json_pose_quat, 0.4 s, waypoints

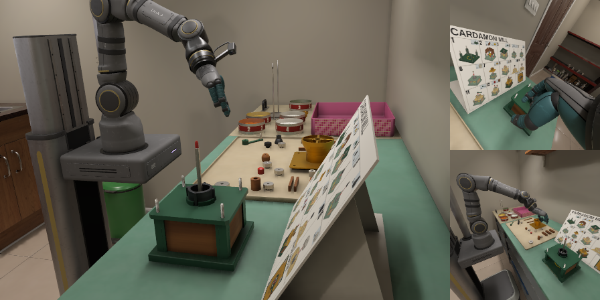R 464 -212 1034, 35 1 -94, 23 -97 8, 19, tips 13 17 104, 13 61 106, 6 36 62. Base. Camera 707 -1046 1203, -28 92 -29, 96 27 -6
{"arm": {"position": [0.464, -0.212, 1.034], "rotation": [0.019, 0.977, 0.121, 0.177], "gripper": 0.019, "thumb": [0.013, 0.017, 0.104], "index": [0.013, 0.061, 0.106], "middle": [0.006, 0.036, 0.062]}, "base": [0.000, 0.000, 0.000]}

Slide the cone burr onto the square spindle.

{"arm": {"position": [0.468, -0.100, 1.005], "rotation": [-0.006, 0.965, 0.192, 0.181], "middle": [0.006, 0.037, 0.061]}, "base": [0.000, -0.001, -0.001]}
